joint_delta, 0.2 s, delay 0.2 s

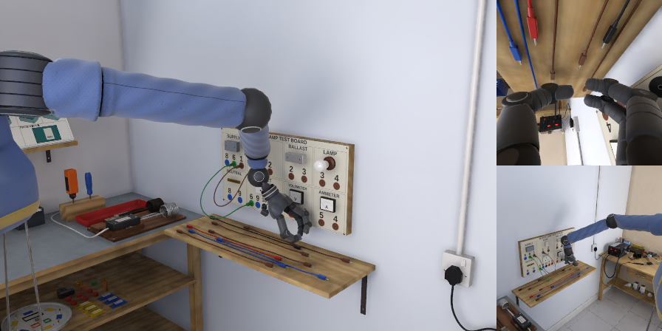R joints 78 47 -107 67 -76 -33 132, 841 -693 901, 4 -59 -80, 95 -22 21, 17, tips 0 -20 158, 15 19 160, -15 19 160. Torso joints 886. Base. Camera -832 -1059 1577, 92 31 -24, 32 -95 -1

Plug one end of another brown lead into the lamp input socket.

R471496472480625489418501t500500500i500500500m500500500 T502 B500500500
